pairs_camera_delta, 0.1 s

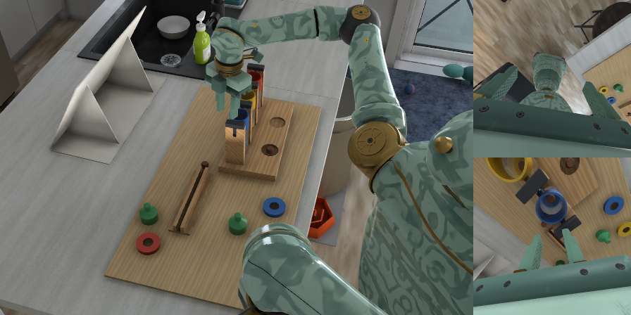R -24 -122 1333, -4 74 68, 75 47 -46, 35. L 45 261 705, 0 70 71, -40 -66 64, 110. Base. Camera 1983, 0 -70 -71

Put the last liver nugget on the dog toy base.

R: position x=-44 y=+14 z=+0 rotation rx=+2.2 ry=-1.5 rz=-4.1 | L: position x=+0 y=+0 z=+0 rotation rx=+0.1 ry=+0.0 rz=+0.0 | base forward=+0 left=+0 turn_left=+0.0
